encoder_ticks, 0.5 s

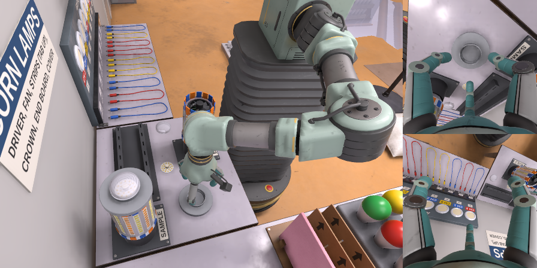R joints 128 4 -102 54 -103 133 92, 522 -21 1239, 0 0 -100, 0 100 0, 142, tips 0 -82 147, 71 41 147, -71 41 147. L joints 105 79 -123 104 -116 84 70, 391 490 843, -1 -1 -100, 34 94 -1, 77, tips 0 47 147, 40 -23 147, -41 -23 146. Torso joints 341. Base. Camera 450 822 1449, -11 -66 -75, -99 9 7
3506,2096,890,2666,874,3564,3093,142,0,-82,147,71,41,147,-71,41,147,3238,2944,647,3229,730,3008,2849,77,0,47,147,40,-23,147,-41,-23,146,341,0,0,2048

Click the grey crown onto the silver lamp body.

3506,2096,890,2666,874,3564,3093,142,0,-82,147,71,41,147,-71,41,147,3177,2935,658,3216,730,2946,2878,78,0,47,147,41,-24,146,-41,-24,146,341,0,0,2048
